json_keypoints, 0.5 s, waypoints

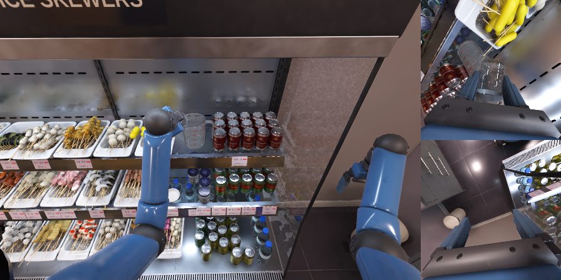R 647 -422 263, 0 0 -100, 0 100 0, 94. L 701 261 445, 81 11 -57, 39 63 67, 52. Camera 114 16 885, 75 15 -65, 19 -98 0
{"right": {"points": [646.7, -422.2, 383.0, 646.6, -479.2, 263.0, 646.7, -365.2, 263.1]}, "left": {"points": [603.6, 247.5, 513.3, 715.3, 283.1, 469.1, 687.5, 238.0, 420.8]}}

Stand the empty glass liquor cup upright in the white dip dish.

{"right": {"points": [646.3, -422.3, 383.2, 646.2, -479.2, 263.2, 646.4, -365.2, 263.2]}, "left": {"points": [519.4, 233.5, 469.8, 621.7, 268.8, 409.4, 605.6, 215.2, 382.6]}}
